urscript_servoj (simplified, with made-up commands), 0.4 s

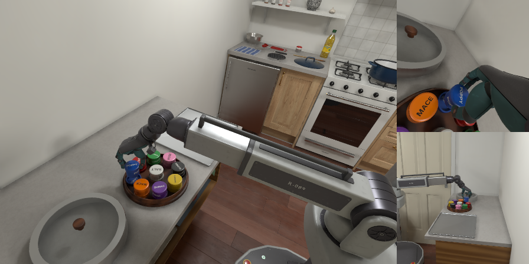R joints 13 96 159 12 -60 -21, 778 -125 961, 0 -1 -100, 100 8 0, 47, tips 16 15 122, 24 77 123, 7 77 123, -8 28 64, -17 31 57. Torso joints 600. Camera 508 419 1565, 5 -80 -60, -99 -13 9
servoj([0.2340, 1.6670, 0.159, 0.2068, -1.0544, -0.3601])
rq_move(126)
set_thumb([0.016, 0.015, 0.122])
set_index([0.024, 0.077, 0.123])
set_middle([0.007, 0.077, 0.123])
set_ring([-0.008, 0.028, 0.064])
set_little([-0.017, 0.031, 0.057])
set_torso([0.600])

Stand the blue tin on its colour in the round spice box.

servoj([0.2342, 1.6435, 0.158, 0.2213, -1.0320, -0.3738])
rq_move(167)
set_thumb([0.017, 0.040, 0.115])
set_index([0.022, 0.063, 0.121])
set_middle([0.006, 0.065, 0.120])
set_ring([-0.008, 0.029, 0.063])
set_little([-0.016, 0.031, 0.058])
